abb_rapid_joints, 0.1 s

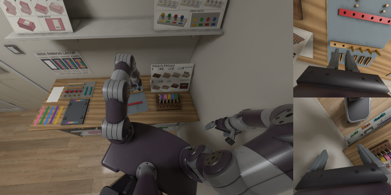R joints 31 -12 45 116 0 31 -31, 277 -319 308, 0 0 -100, 0 100 0, 94. L joints 15 47 30 77 -10 17 27, 508 323 137, 15 9 -98, -53 85 0, 22. Torso joints 855. Base. Head 21 59. Camera 6 24 915, 48 18 -86, 36 -93 0
T_ROB_R: MoveAbsJ [31.2,-11.7,45.0,116.2,0.1,30.5,-31.3], vmax, fine, tool0;
T_ROB_R: g_MoveTo 94.0;
T_ROB_L: MoveAbsJ [15.3,47.5,30.0,76.5,-10.5,16.7,26.8], vmax, fine, tool0;
T_ROB_L: g_MoveTo 22.3;
Set_torso [854.9];
Set_base [0.0,0.0,0.0];
Set_head [21.0,59.1];

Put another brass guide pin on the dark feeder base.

T_ROB_R: MoveAbsJ [31.1,-11.7,45.0,116.2,-0.1,30.5,-31.0], vmax, fine, tool0;
T_ROB_L: MoveAbsJ [21.6,51.1,27.4,73.0,-8.2,18.3,19.2], vmax, fine, tool0;
Set_base [0.0,0.2,0.0];
